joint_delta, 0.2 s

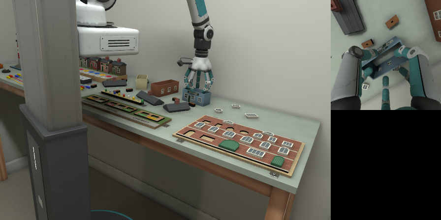R joints 0 47 105 0 28 -10, 573 -2 919, 0 0 -100, 99 16 0, 72, tips 0 -44 147, 42 -13 146, 26 35 147, -26 35 146, -42 -14 146. Torso joints 829. Base. Camera -316 -819 1244, 61 71 -35, 77 -63 6

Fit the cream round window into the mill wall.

R501488505500508499501i500500500m500500500r500500500l500500500 B500500500
